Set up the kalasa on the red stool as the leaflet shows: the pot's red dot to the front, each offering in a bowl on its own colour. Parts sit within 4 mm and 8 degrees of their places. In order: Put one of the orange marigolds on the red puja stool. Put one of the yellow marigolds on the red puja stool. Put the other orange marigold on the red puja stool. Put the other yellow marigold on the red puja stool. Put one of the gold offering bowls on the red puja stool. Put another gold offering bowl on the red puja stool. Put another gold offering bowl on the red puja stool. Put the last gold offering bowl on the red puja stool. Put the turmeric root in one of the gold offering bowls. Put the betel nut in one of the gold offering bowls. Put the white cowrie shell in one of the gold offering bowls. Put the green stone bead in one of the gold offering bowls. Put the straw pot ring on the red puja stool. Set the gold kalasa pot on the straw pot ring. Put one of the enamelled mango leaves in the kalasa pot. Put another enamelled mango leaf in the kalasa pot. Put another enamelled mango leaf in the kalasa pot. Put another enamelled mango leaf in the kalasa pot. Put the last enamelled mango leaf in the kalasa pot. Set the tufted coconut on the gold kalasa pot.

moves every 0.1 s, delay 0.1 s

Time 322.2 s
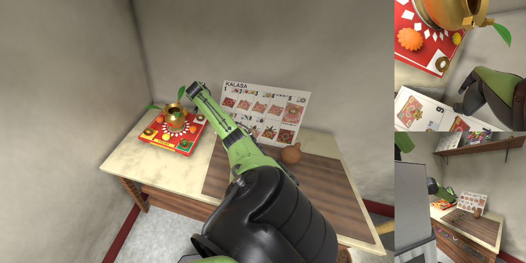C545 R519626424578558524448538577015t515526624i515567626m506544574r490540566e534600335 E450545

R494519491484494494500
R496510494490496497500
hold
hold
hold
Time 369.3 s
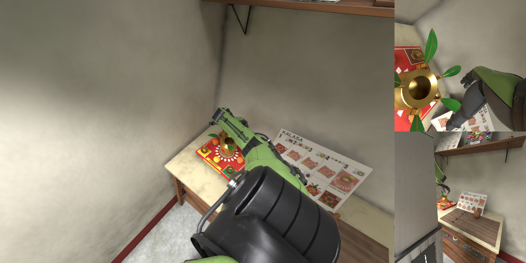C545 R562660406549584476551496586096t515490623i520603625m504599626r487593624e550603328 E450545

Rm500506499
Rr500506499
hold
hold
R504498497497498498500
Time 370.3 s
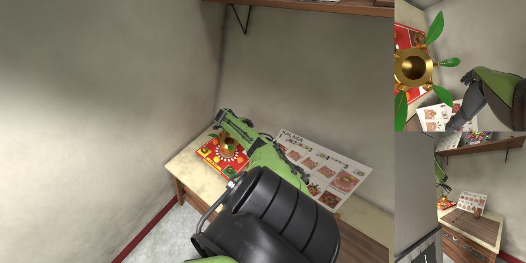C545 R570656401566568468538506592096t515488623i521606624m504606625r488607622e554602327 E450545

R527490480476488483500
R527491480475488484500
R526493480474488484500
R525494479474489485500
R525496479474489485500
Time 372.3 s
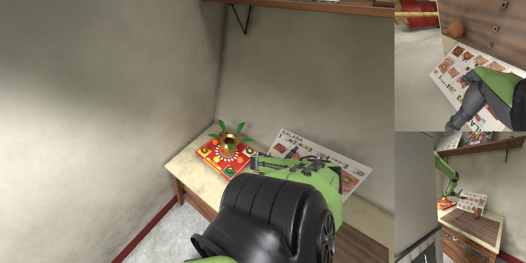C545 R623656360583468546547584473096t515488623i521606624m504606625r488607622e584598303 E450545

R520506480472493493500
R517505483475494494500
R512503487482496495500
R507502492489498497500
R503501497495499499500
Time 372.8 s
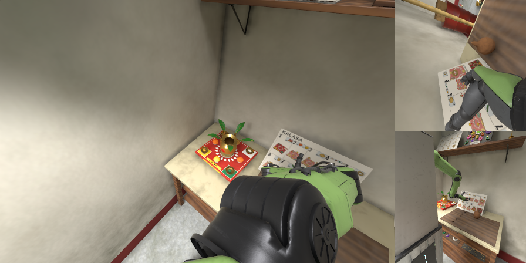C545 R632659351574484565560559446096t515488623i521606624m504606625r488607622e589596296 E450545

R501500499
hold
hold
B500500496
B500500483
B500500466
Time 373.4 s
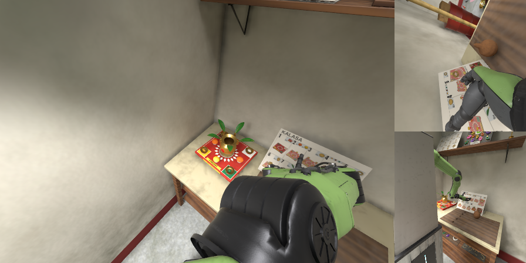C545 R633659351574486566561557445096t515488623i521606624m504606625r488607622e589595296 E450545

R502500498 B500500457
B500500461
B500500477
R498499501
hold
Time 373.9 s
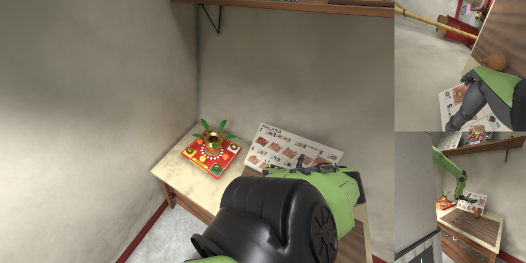C545 R633659351573486566561558445096t515488623i521606624m504606625r488607622e589595296 E450545

hold
R500500500
hold
hold
hold
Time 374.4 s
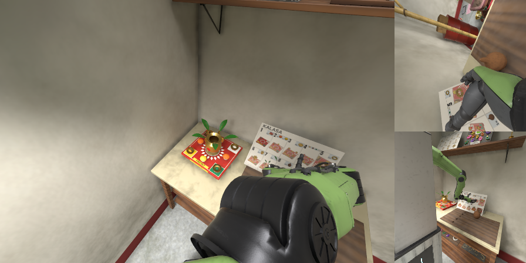C545 R633659351574486566561557445096t515488623i521606624m504606625r488607622e589595296 E450545

hold
hold
hold
hold
hold
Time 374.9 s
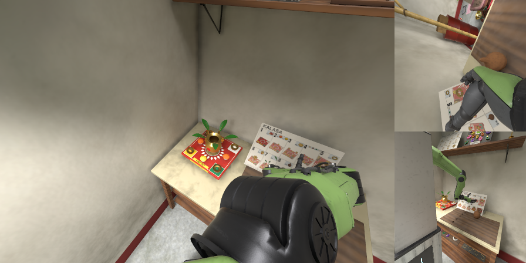C545 R633659351574486566561557445096t515488623i521606624m504606625r488607622e590595296 E450545

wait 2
R502501497496499500500
R505503492491497499500
R509506485484495498500
R513509480477494497500
R514511476472493496500
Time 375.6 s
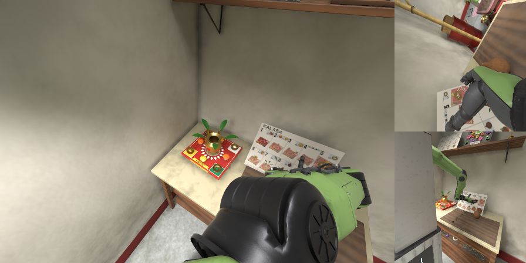C545 R635661347570494571564548440096t515488623i521606624m504606625r488607622e592594293 E450545

R514511474469492496500
R514513474469492496500
R512515475469493497500
R510520477469492499500
R508526480469490502500
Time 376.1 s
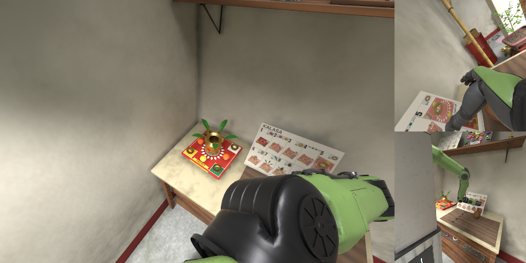C545 R642669334561532573575506434096t515488623i521606624m504606625r488607622e596591286 E450545

R506531484472487508500
R505535487476485513500
R503533490481485515500
R502528491485486515500
R501519493490490511500
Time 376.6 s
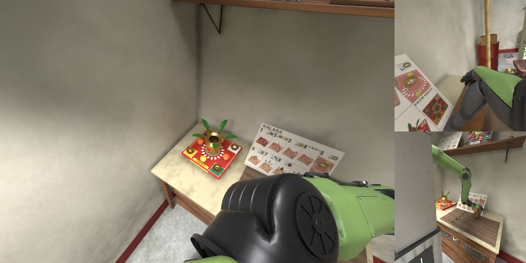C545 R644687326535572560590493457096t515488623i521606624m504606625r488607622e598590280 E450545

R500510495495494507500
R499505497
hold
hold
R500500500500500500500
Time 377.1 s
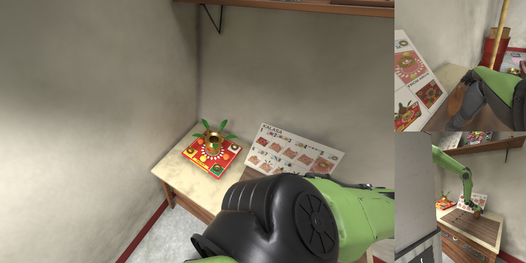C545 R644694323519581555594500467096t515488623i521606624m504606625r488607622e598590278 E450545

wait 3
R499503500
R499507500500501500500
R500514500500502501500
R501520500500503501500
R500521500500503500500
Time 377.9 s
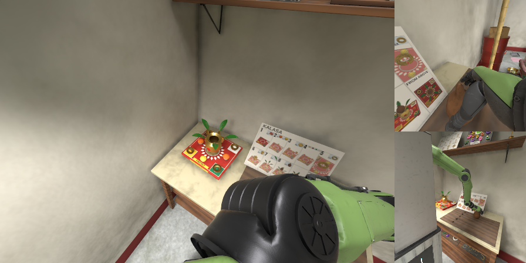C545 R644697323520582554594500466096t515488623i521606624m504606625r488607622e596594278 E450545

R499517500499503500500t500501501i500498501m500498500r500498500
R499513500
R500509499500502500500
R500504499
hold
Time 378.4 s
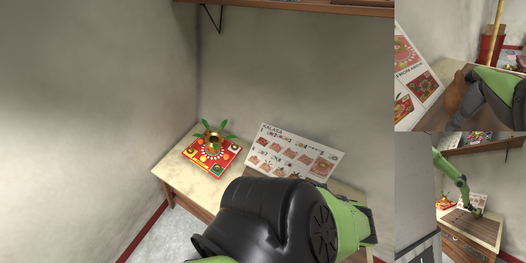C545 R644706323522582553592501461096t515489623i521604625m504605625r488605622e589605278 E450545

hold
Rt500507501i500496501m500495500r500496500
Rt500508501i500495501r500495500
Ri500495500m500494500r500495500
Rt499505500i500496500m500494500r500495500
Rt499504500i500497500m500494501r500495500
